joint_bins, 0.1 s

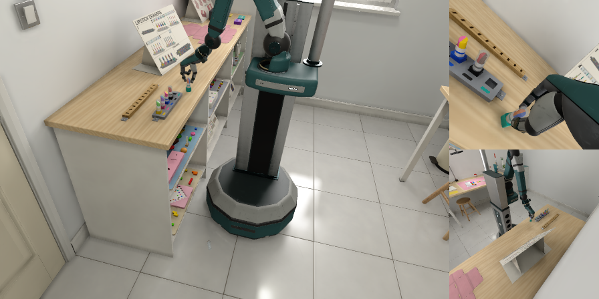R joints 94 22 144 -23 0, 49 -398 862, 0 0 -100, -7 -100 0, 9, tips 15 30 124, 15 63 126, 6 44 74. Torso joints 619. Base. Camera 1364 65 1526, -77 -15 -62, -24 97 6

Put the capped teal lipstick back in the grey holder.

128 128 128 128 128 0 128 131 127 129 125 126 128 128 126 128 128 128 128
